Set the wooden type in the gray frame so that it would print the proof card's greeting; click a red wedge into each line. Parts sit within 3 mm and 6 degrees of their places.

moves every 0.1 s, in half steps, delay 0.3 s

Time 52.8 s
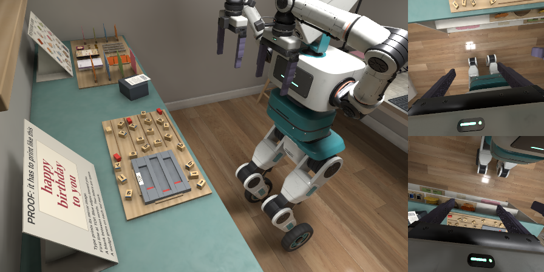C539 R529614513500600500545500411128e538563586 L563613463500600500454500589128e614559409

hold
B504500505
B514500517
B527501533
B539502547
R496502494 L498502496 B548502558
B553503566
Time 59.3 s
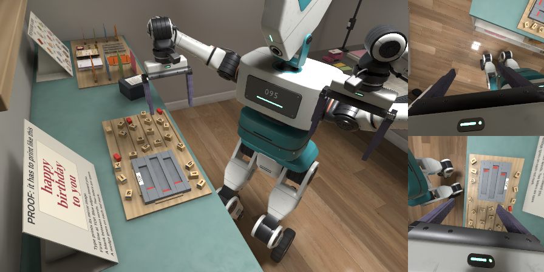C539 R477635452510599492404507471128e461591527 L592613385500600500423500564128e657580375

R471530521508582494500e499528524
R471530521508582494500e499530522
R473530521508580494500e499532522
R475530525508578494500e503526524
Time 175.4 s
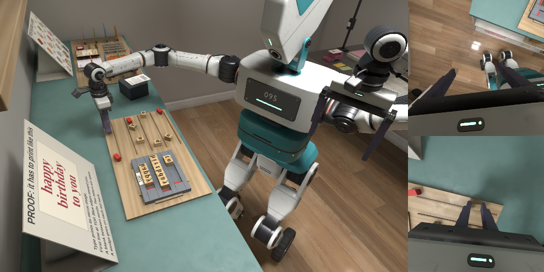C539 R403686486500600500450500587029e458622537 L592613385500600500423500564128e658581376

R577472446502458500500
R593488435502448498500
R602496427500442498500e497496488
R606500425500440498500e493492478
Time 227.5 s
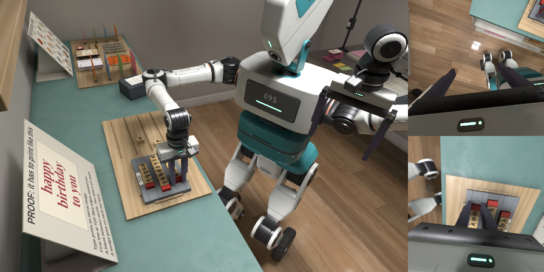C539 R486685414500600500409500459029e459626483 L592613385500600500423500564128e658580378

R500472500
R500478500
R500486500
R500492500
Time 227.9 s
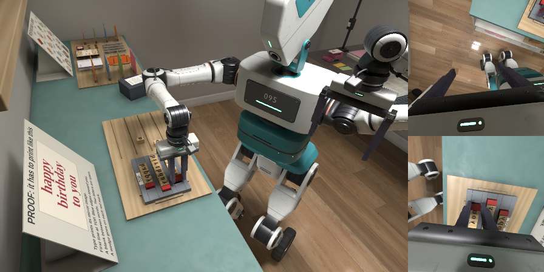C539 R485681414500600500409500459029e459624483 L592613385500600500423500564128e658580378

hold
hold
hold
R500510500
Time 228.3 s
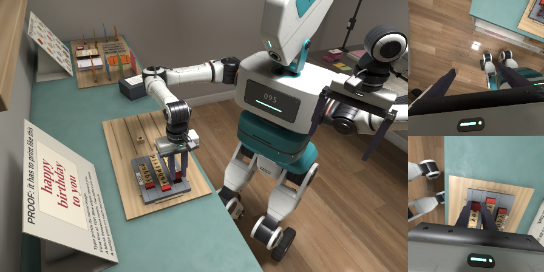C539 R485679414500600500409500459029e459623483 L592613385500600500423500564128e658580378

R500520500500502500500
R500522502
R500520500
R500520500
R500520500
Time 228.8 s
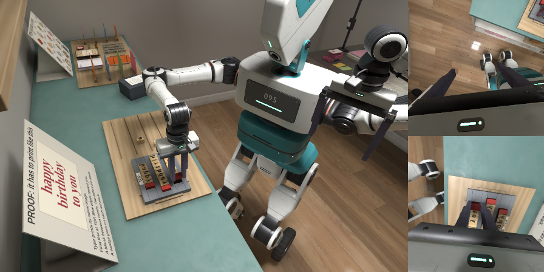C539 R486681413500600500409500460029e459624483 L592613385500600500423500564128e658580378

R500522500
R500522500
R500526500
R500532500
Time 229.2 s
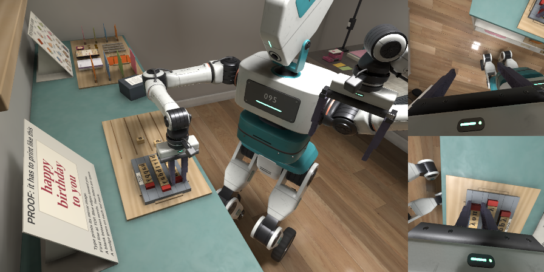C539 R486685414500600500408500460029e459626483 L592613385500600500423500564128e658580378

R500532500
R500530500
R500516502
R500504502
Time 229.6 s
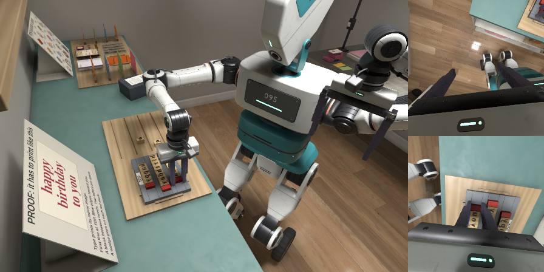C539 R485686413500600500408500460029e459626483 L592613385500600500423500564128e658580378

R500496500
R500492500
hold
hold
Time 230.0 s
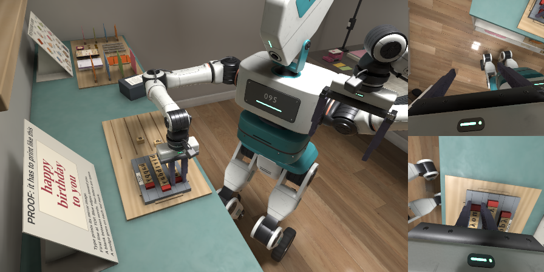C539 R485686413500600500408500460029e459626483 L592613385500600500423500564128e658580378

R500494500500500500510
R500498500500500500509
hold
hold
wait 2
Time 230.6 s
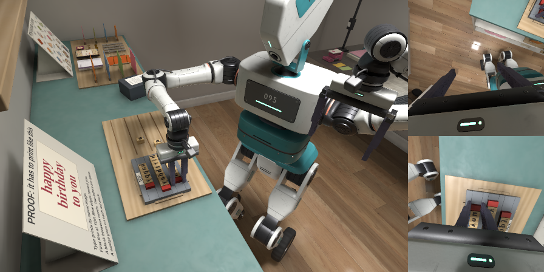C539 R485686413500600500408500460029e459626483 L592613385500600500423500564128e658580378

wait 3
R500494500
R500482500
R500468502
R500456506
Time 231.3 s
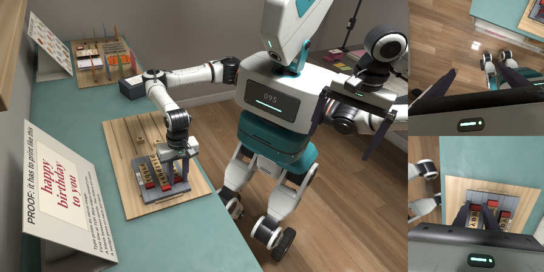C539 R485685413500600500408500460038e459626483 L592613385500600500423500564128e658580378

R501444522
R502436544500500500518
R504432568e487450553
R504430584502500500540e486446569
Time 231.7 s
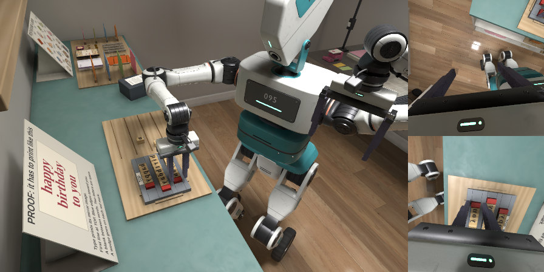C539 R486679414500600500408500460038e459623483 L592613385500600500423500564128e658580378

R505430596502500500540e492442580
R505432600502500498540e496452586
R505440596502500498540e498472580
R506452584502500498540e502480570
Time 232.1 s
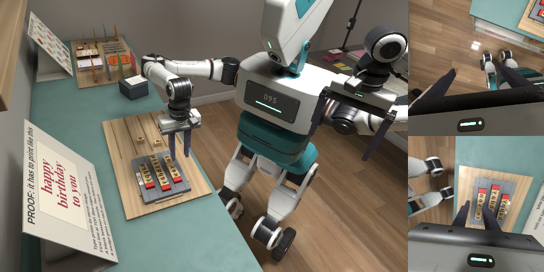C539 R486666425499600499408499460038e456614494 L592613385500600500423500564128e658581378

R505466564502500498540e505484552
R502478544502500500540
R501488522502500500529
hold
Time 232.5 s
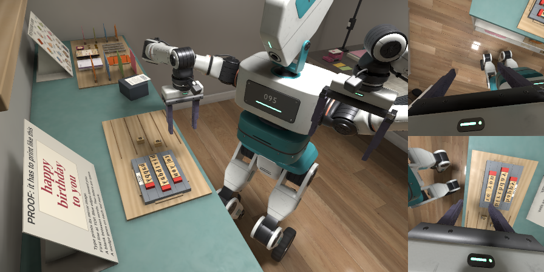C539 R488651448500600499408499460078e456606513 L592613385500600500423500564128e658581378

hold
hold
hold
hold
